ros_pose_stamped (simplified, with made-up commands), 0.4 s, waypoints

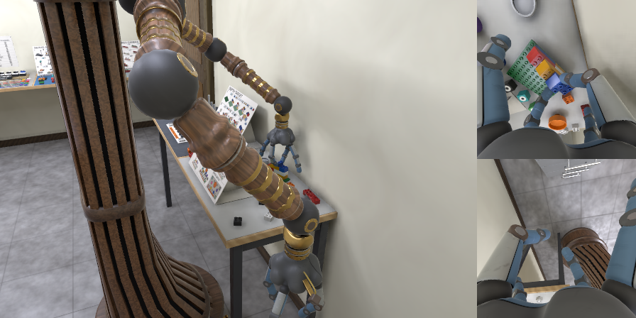R 257 -690 118, 0 0 -100, -59 81 0, 41, tips 0 -31 179, 146 0 157, 0 30 179, -145 0 159. L 648 94 85, 0 0 -100, 92 38 0, 26, tips 0 22 178, 115 0 177, 0 -23 178, -116 0 177. Base. Camera -111 -1227 864, 34 82 -45, 92 -38 0
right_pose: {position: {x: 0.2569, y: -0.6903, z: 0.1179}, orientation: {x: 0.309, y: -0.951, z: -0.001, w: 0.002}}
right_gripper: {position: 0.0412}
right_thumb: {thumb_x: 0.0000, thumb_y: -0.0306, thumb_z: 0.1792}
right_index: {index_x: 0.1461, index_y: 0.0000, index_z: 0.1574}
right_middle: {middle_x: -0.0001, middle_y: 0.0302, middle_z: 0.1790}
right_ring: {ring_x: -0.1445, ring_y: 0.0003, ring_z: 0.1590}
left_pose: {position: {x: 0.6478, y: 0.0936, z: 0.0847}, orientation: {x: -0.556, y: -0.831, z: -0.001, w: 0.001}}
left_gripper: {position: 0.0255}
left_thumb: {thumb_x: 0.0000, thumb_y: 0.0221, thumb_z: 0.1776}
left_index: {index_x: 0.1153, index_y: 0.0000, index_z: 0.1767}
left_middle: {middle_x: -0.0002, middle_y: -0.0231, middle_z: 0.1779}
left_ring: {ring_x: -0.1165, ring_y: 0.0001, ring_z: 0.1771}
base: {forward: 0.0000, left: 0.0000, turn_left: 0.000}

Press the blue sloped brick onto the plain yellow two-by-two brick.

right_pose: {position: {x: 0.2566, y: -0.6901, z: 0.1180}, orientation: {x: 0.309, y: -0.951, z: -0.002, w: 0.002}}
right_gripper: {position: 0.0416}
right_thumb: {thumb_x: 0.0000, thumb_y: -0.0315, thumb_z: 0.1792}
right_index: {index_x: 0.1456, index_y: 0.0000, index_z: 0.1571}
right_middle: {middle_x: 0.0004, middle_y: 0.0305, middle_z: 0.1789}
right_ring: {ring_x: -0.1456, ring_y: 0.0000, ring_z: 0.1571}
left_pose: {position: {x: 0.6474, y: 0.0931, z: 0.0826}, orientation: {x: -0.552, y: -0.834, z: 0.002, w: -0.002}}
left_gripper: {position: 0.0313}
left_thumb: {thumb_x: 0.0000, thumb_y: 0.0258, thumb_z: 0.1770}
left_index: {index_x: 0.1154, index_y: 0.0000, index_z: 0.1766}
left_middle: {middle_x: -0.0002, middle_y: -0.0268, middle_z: 0.1772}
left_ring: {ring_x: -0.1173, ring_y: 0.0000, ring_z: 0.1767}
base: {forward: -0.0003, left: -0.0004, turn_left: 0.000}
